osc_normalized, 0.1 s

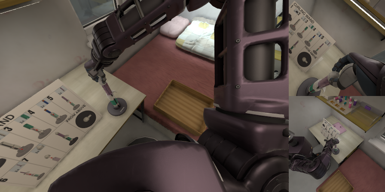R 404 114 1048, -5 5 -100, 61 79 1, 18, tips 13 20 104, 20 49 105, 6 54 104, -8 34 52, -18 34 47. Base. Camera 113 -15 1360, 49 -10 -87, -20 -98 0

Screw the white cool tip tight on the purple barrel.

[0.000, 0.000, -0.005, 0.000, 0.000, 0.000, 0.92, 0.000, 0.000, 0.000, 0.000, 0.000, 0.000, 0.000, 0.000, 0.000, 0.000, 0.000, 0.000, 0.000, 0.000, 0.000, 0.000, 0.000, 0.000]
